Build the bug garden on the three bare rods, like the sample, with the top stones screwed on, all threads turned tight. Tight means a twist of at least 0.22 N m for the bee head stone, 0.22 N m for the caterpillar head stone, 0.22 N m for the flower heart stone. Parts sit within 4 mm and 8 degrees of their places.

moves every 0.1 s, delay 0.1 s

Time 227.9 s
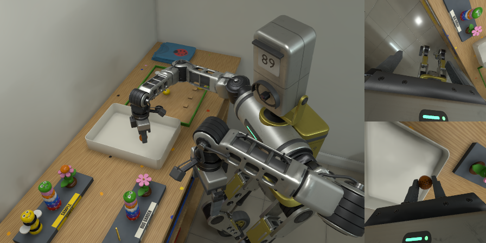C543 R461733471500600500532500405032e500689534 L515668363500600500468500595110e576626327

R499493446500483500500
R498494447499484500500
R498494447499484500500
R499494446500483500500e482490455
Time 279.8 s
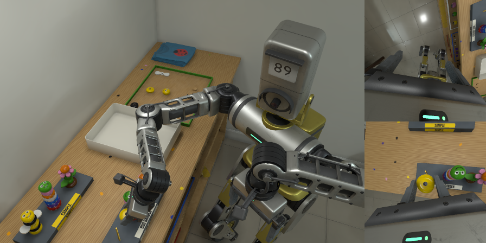C543 R455717376450587502505500600044e472678445 L541668345500600500440500580110e611626330

R497512501
R495522501
R494529501
R496527500
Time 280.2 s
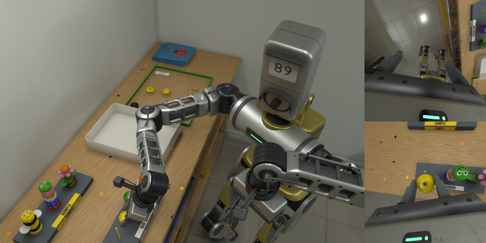C543 R454722376450587502505500600044e472680446 L541668345500600500440500580110e611626330

R498519500
R500511500
R500506500
hold
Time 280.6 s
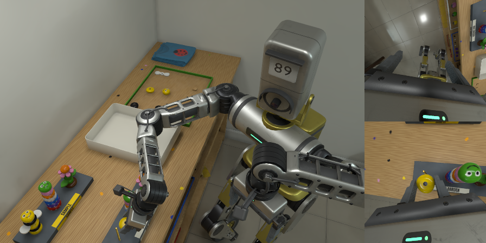C543 R453731376450587502505500600044e472685446 L541668345500600500440500580110e611626330

R500500500
hold
hold
R495500500
R489501501
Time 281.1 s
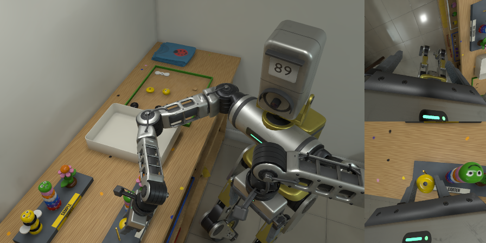C543 R453732376450587502505500600044e472685446 L541668345500600500440500580110e611626330

R484502501
R482503500
R485504500
R490504500
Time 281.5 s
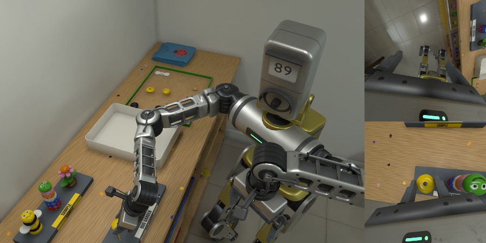C543 R446733376450587503505500600044e472685447 L541668345500600500440500580110e611626330

R495504500
R498504500
R500504500
R500504500
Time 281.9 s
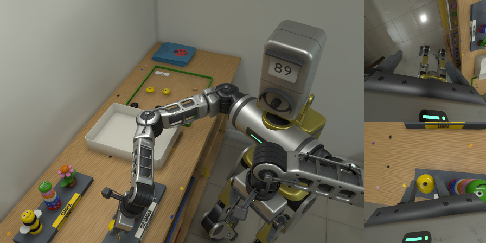C543 R444735376450587502505500600044e472686447 L541668345500600500440500580110e611626330

R500505500
R500506500
R500510500
R500516500
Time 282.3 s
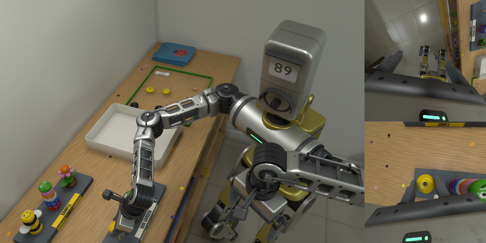C543 R444737376450587502505500600044e472687447 L541668345500600500440500580110e611626330

R500523500
R500528500
R500529500
R501527500
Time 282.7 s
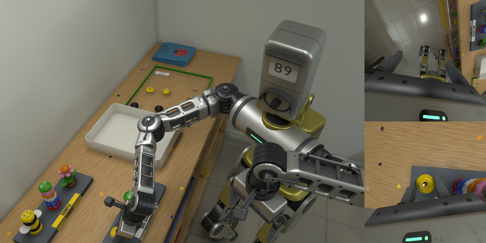C543 R444748376450587502505500600044e473692447 L541668345500600500440500580110e611626330

R501521500
R500514500
R500508500
R500504500
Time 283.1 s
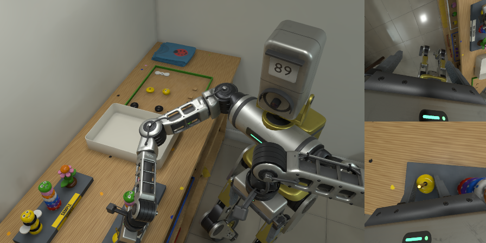C543 R444756376450587502505500600044e474696446 L541668345500600500440500580110e611626330

hold
hold
R500499500
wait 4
R499499500
hold
hold
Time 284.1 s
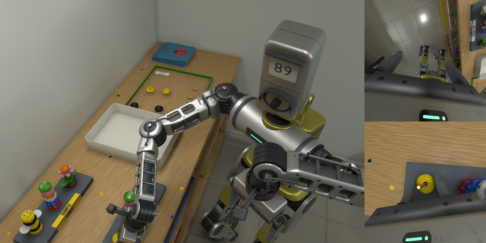C543 R444757376450587502505500600044e475697446 L541668345500600500440500580110e611626330

hold
R500500500500500500510
R500500500500500500509
hold
hold
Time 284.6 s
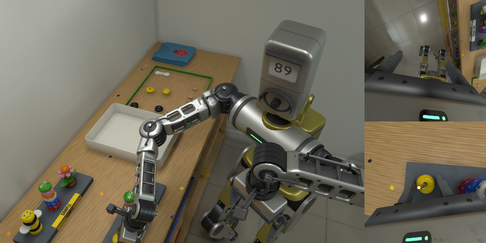C543 R444757376450587502505500600053e475696446 L541668345500600500440500580110e611626330

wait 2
R500493500
R500483500
R500469500
R500458500
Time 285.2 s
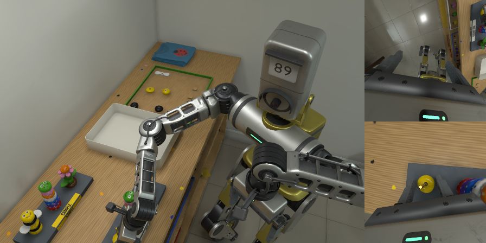C543 R444753376450587502505500600053e474695446 L541668345500600500440500580110e611626330

R500450501
R500448503
R498450512501503500500
R496457525501506500500
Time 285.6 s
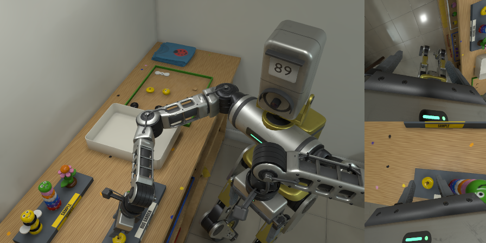C543 R444733377450587502505501600053e472685448 L541668345500600500440500580110e611626330

R494473539500509500500
R493489549500511500500
R493500554500512500500
R494505555500513500500
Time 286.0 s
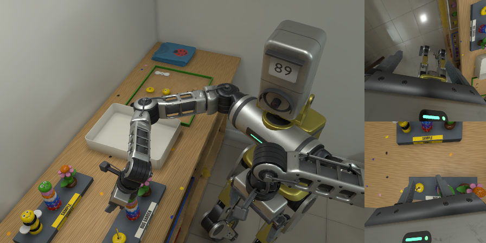C543 R441720392451586508517500598053e468680459 L541668345500600500440500580110e611626330

R494508555500513499500e498500542
R494508554501512499500
R495507554501512500500
R496507554500513500500
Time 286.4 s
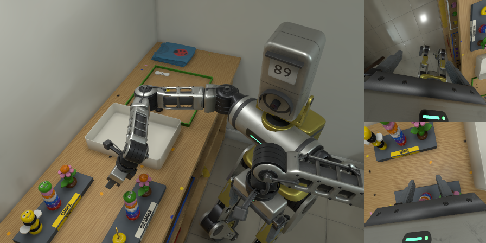C543 R439723417453587518536500593053e467681479 L541668345500600500440500580110e611627331

R496508555500513500500
R496508555501513500500
R497507555501513500500
R497507554500513499500
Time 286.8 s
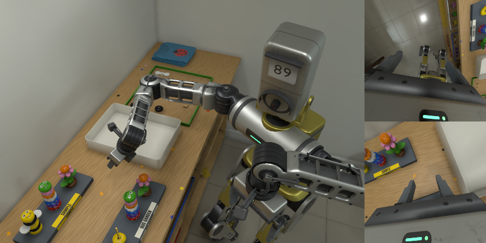C543 R437726441457587526553500585053e471682497 L541668345500600500440500580110e611627331

R498507554500513500500
R498508554500512500500e521494535
R499507554500512500500
R499507554500513500500
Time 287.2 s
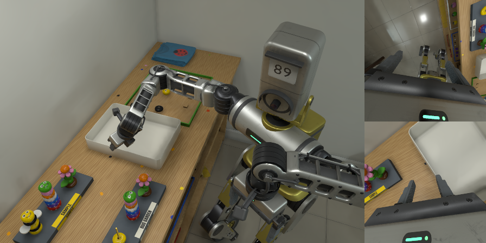C543 R436729465463587534568500573053e480681514 L541668345500600500440500580110e611626331

R499508554501514500500
R500508554500514500500
R501508555500513500500
R501507554500513500500
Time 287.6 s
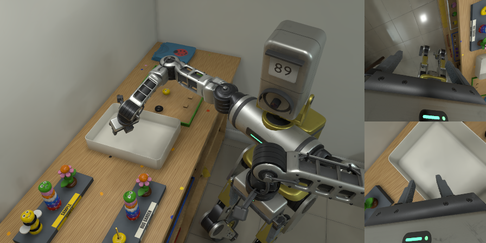C543 R435733489471587541582500557053e490679527 L541668345500600500440500580110e611626330

R501507554500514500500
R501508554500514499500
R502508554500513500500
R502508553501513500500
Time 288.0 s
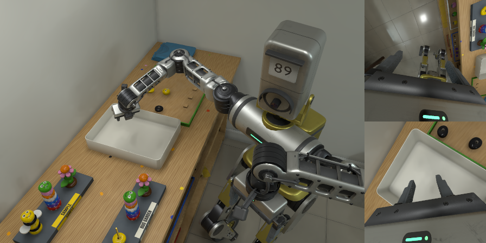C543 R436736513481587545592500539053e500676535 L541668345500600500440500580110e611626330

R502508553501514500500
R502508553500515500500
R502508553500515500500e508502505
R502510552500514500500
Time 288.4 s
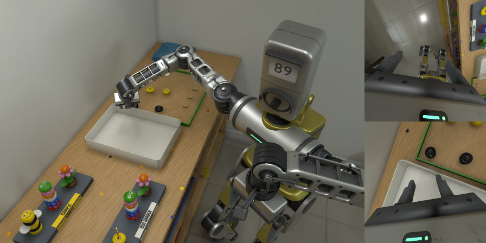C543 R437740536491587549598500519053e506674538 L541668345500600500440500580110e611626330

R502516549500513500500
R503522544501512500500
R502525528501508501500
R501525513500504501500
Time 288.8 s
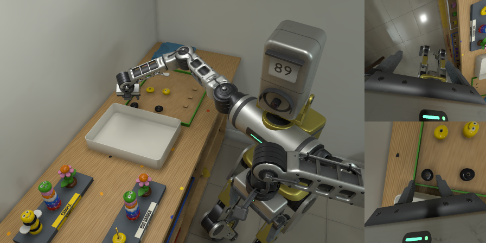C543 R438746558501587550600499498053e505675538 L541668345500600500440500580110e611626330

R500518504500501500500
R500510500
R500505499
hold
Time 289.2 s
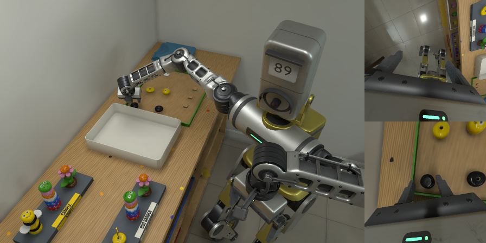C543 R438754562503587550600500495053e502676536 L541668345500600500440500580110e611626330

hold
hold
R501501501
R501503502
R502507503
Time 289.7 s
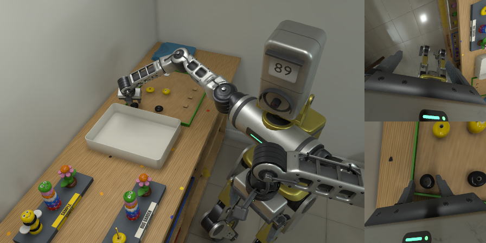C543 R438755562503587550600500495053e502676536 L541668345500600500440500580110e611626330

R501510502
R501512501
R500512501
R500509500
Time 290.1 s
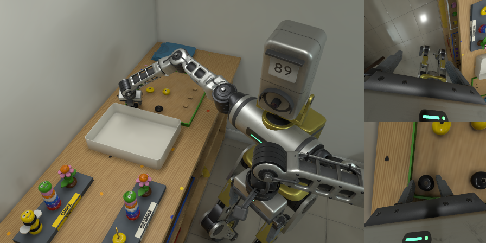C543 R439760563503587550600500495053e501677535 L541668345500600500440500580110e611626330

R500506499
hold
R500502500
hold
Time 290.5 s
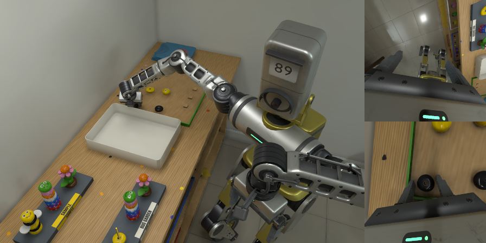C543 R439762563503587549600500495053e499678534 L541668345500600500440500580110e611626330

R500501501501500500492
hold
hold
R500501500501500500492
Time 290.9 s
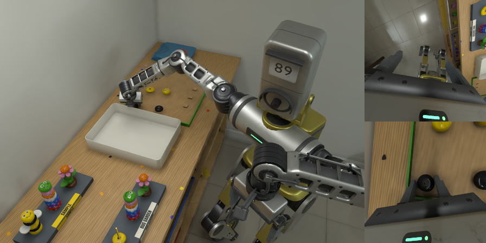C543 R439762563503587549600500495045e500678534 L541668345500600500440500580110e611626330

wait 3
R500501501501500500492
hold
hold
R500494501
R500485500
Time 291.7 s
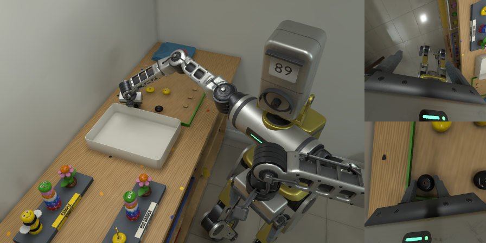C543 R439762563503587549600500495043e500677534 L541668345500600500440500580110e611626330

R500470497500499500500
R500459492500497500500
R500461479500494500500
R500468465500491500500e513497507
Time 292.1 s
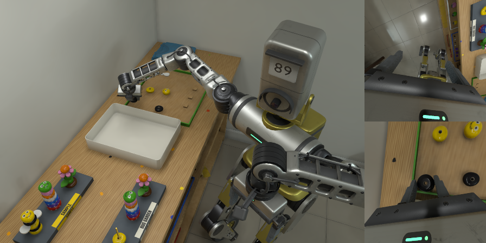C543 R439748560501587550600500498043e505675537 L541668345500600500440500580110e611626330

R500478455500488500500e508499504
R500486450500486500500e501502501
R500491448500486499500
R500492447500486499500
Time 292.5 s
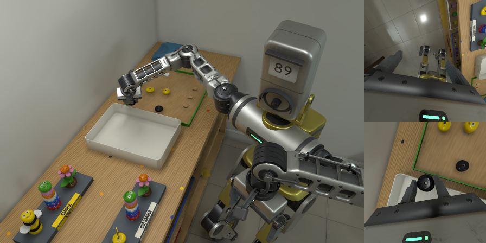C543 R439739540491587549599500517043e509674540 L541668345500600500440500580110e611626330

R500491447500486500500
R500491447500487500500
R501491447500487500500
R501492447500486500500
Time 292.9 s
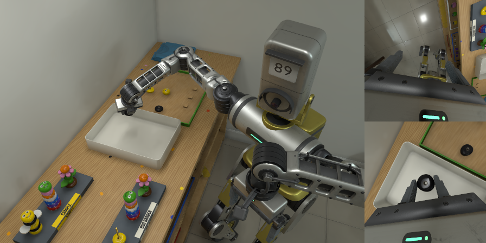C543 R439735516481586547593500537043e504675537 L541668345500600500440500580110e611626330

R501492447499487499500
R501491447499487499500
R502491447500487500500
R502491447500487500500
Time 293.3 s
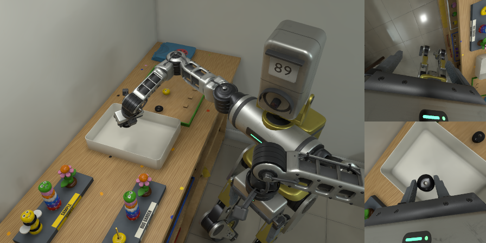C543 R440731493473587542583500555043e495677531 L541668345500600500440500580110e611626330

R502491447500487500500
R503492447500487500500
R503492447500487500500e474503468
R503492446500488500500
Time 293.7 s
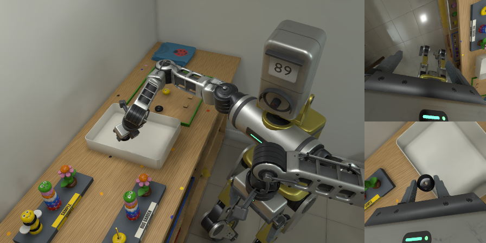C543 R441727469465587536571500571043e484681520 L541668345500600500440500580110e611626330

R504491446500488500500
R504492447499487500500
R504492447499487500500
R505492447500488500500e484491460
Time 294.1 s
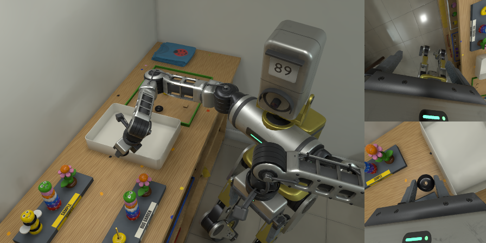C543 R443724446459587528556500583043e474682504 L541668345500600500440500580110e611626330

R506491446500488500500e486481459
R506491446500488500500e491478459
R507494447499488500500e494481459
R507495447499488500500
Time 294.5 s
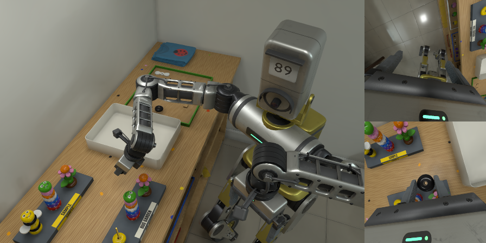C543 R445720422454587521540499592043e468675485 L541669345500600500440500580110e611626330

R507495446500488500500
R508498446500488500500
R508500446499488500500
R509503447499488500500
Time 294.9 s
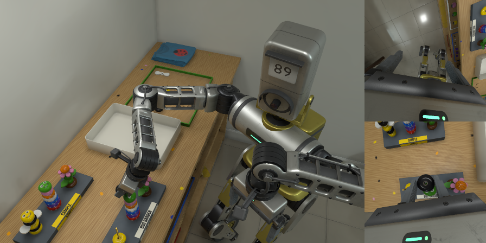C543 R449719398452587512523499597043e467672466 L541668345500600500440500580110e611626331

R509512451500488501500
R508521457500490501500
R505526471499493500500
R502525485
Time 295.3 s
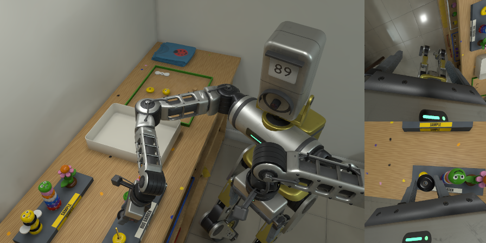C543 R452725378450587504507499600043e471675449 L541668345500600500440500580110e611626331

R500518495499499500500
R500510499
hold
R500501501
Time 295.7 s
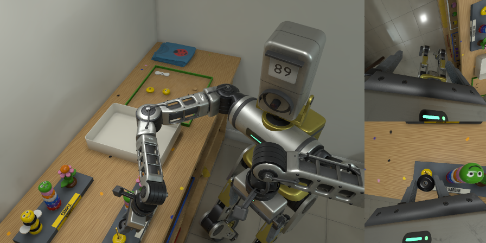C543 R453732376450587502505500600043e472679446 L541668345500600500440500580110e611626331

hold
hold
R495501500
R490501501
R486502501
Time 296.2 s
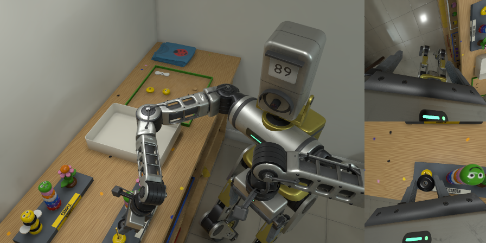C543 R451732376450587503505500600043e472679446 L541668345500600500440500580110e611626331

R484503501
R486504501
R490503501
R495503500
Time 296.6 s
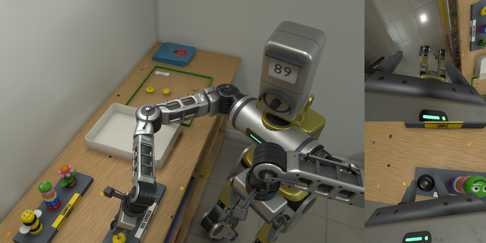C543 R445733376450587503505500600043e472680447 L541668345500600500440500580110e611626331

R498504500
R500504500
R500504500
R500505500
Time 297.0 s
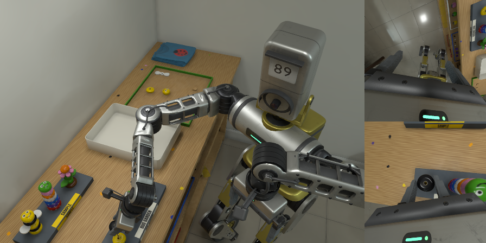C543 R444735376450587503505500600043e472681447 L541668345500600500440500580110e611626331

R500506500
R500512500
R501518500
R501525500
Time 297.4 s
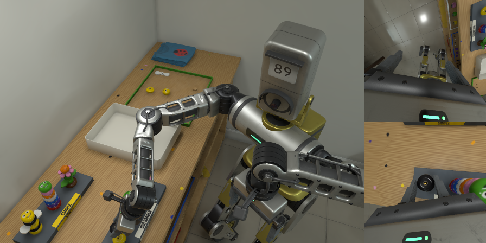C543 R444739376450587502505500600043e472682447 L541668345500600500440500580110e611626331

R500529500
R500525500
R500518500
R500510500
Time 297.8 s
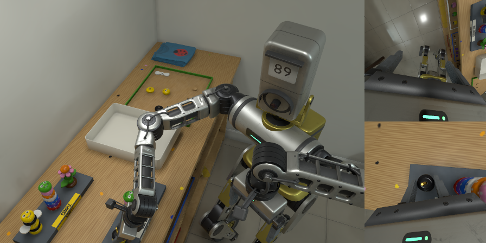C543 R444750376450587503505500600043e473688446 L541668345500600500440500580110e611626331

hold
R500500500
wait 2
R500500500500500500510
R500500500500500500509
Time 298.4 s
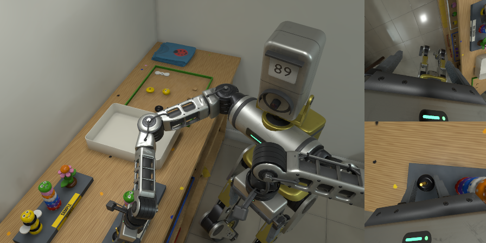C543 R444752376450587502505500600043e473689445 L541668345500600500440500580110e611626331

hold
hold
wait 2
R500492500
R500483500
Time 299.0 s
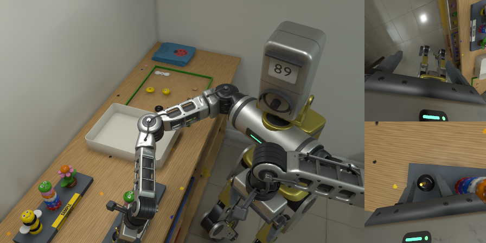C543 R444752376450587503505500600052e473689445 L541668345500600500440500580110e611626331

R500468500e497480503
R499457502500500500503
R497451508
R494455517
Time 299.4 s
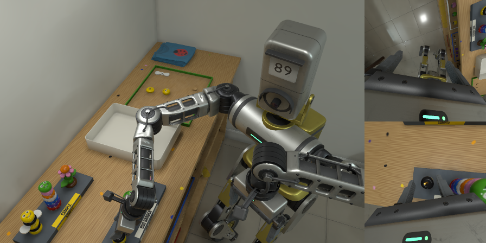C543 R444737377450587502505500600055e472682447 L541668345500600500440500580110e611626330

R488469532501501500500
R485486545
R484498552500502500500
R484503553
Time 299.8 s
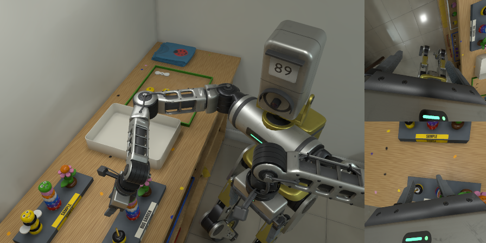C543 R439725392450586503506500600055e468675460 L541668345500600500440500580110e611626330

R485506553500502500500
R487507553
R488506553501502499500
R489505553
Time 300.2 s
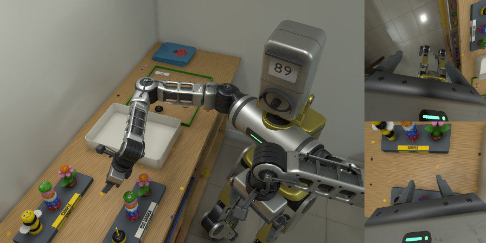C543 R433728416450587504509500600055e468677483 L541668345500600500440500580110e611626330

R490505553500502500500e515499548
R491506554
R493506554500501500500
R494506555500502500500
